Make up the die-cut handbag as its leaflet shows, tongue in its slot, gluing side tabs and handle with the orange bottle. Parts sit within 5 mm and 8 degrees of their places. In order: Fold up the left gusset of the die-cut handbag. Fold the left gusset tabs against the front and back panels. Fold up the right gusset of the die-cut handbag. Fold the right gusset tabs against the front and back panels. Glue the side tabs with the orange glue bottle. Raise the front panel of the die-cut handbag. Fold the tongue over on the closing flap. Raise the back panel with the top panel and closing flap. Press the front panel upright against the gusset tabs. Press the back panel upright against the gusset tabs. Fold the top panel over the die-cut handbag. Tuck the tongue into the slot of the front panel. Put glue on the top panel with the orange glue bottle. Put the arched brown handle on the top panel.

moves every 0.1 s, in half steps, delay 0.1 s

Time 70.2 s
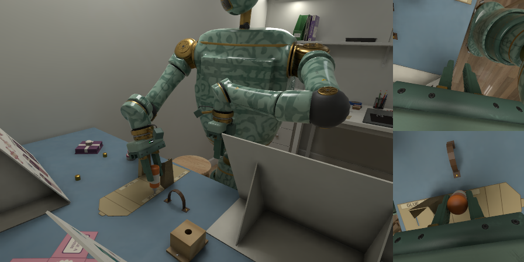C520 R471598405525595481444499417031e449567485 L523589428500600500556500583020e575530378

R483496476
R478496467
R477498465
R477498465
R476498470
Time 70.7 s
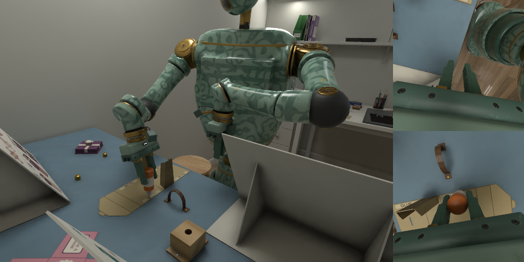C520 R467597399526595483444500417031e449563479 L522589428500600500556500583020e575529378

R470488489
R463480511
R440484536e471498533
R419494555e465500549
R414506561
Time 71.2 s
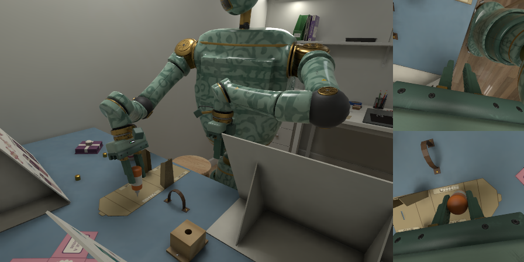C520 R457594399525595483444499417031e446561479 L523589428500600500556500583020e575530378

R422510555
R452512536
R485510519
R512506517
R521502528
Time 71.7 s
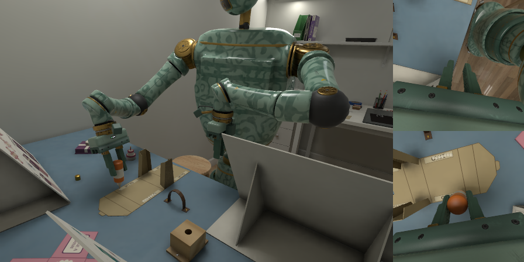C520 R442597410526595483444500417031e440561489 L522589428500600500556500583020e575530378

R523500535
R525498536
R525498536e501510534
R526498532
R532490508
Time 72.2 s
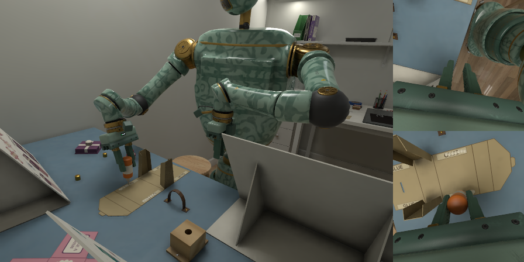C520 R448597418525595482444500417031e439563498 L522589428500600500556500583020e575530378

R541482485
R553480473
R558486483
R555492509
R545496534e505512525
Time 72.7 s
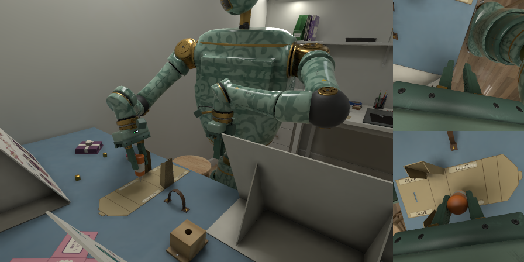C520 R459594416525595483444500417031e440563495 L522589428500600500556500583020e575530378

R539500547e504514537
R538500549e501510537
R540498549e498506537
R542498550e499504536
R543500551e499504536
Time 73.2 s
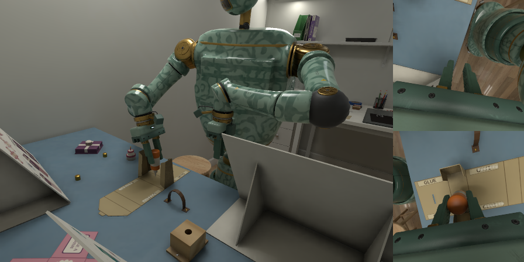C520 R471593428525595482444499417031e441566505 L522589428500600500556500583020e575530378

R547502544e504506527
R566508508e523518488
R581516473e542528452
R559516468e537524458
R524512489
